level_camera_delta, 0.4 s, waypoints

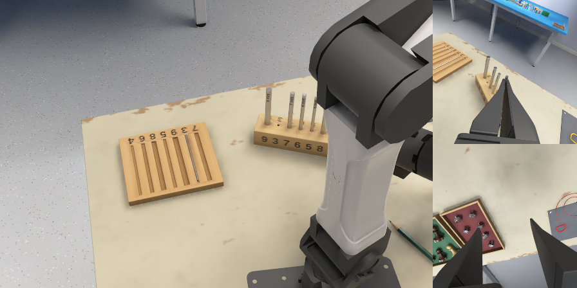R 686 513 621, 2 100 4, -100 3 -7, 75. L 150 507 539, -60 29 74, 76 -7 64, 3. Camera 648, -3 75 67, 100 4 0

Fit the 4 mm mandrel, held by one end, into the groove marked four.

R500500500 L439499472517462464497
